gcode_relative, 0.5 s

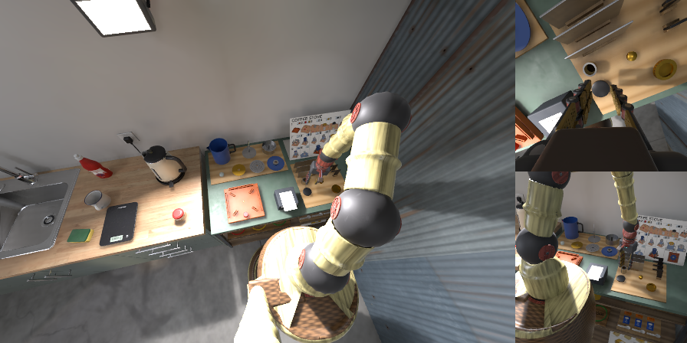R 477 -198 964, 0 1 -100, -30 -96 -1, 40. Base. Camera 45 181 1896, 50 -5 -87, -11 -99 0

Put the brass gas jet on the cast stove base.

G91 G1 X28.4 Y-86.9 Z-26.6 A0.5 B0.3 C13.0 S39.8
